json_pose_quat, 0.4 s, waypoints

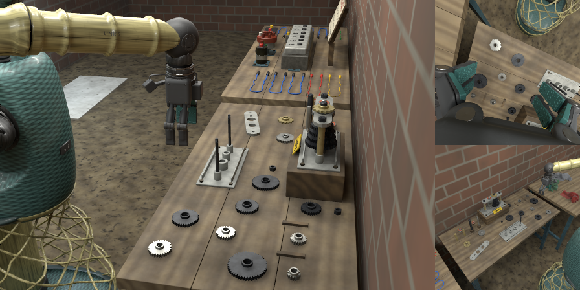R 638 -179 297, -4 1 -100, -11 99 1, 112. Base. Camera 971 -1181 784, -21 87 -44, 97 23 -3
{"arm": {"position": [0.638, -0.179, 0.297], "rotation": [0.017, 0.053, -0.998, -0.006], "gripper": 0.112}, "base": [0.000, 0.000, 0.000]}

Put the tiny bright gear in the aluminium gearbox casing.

{"arm": {"position": [0.750, -0.214, 0.261], "rotation": [0.045, 0.283, -0.957, -0.041]}}
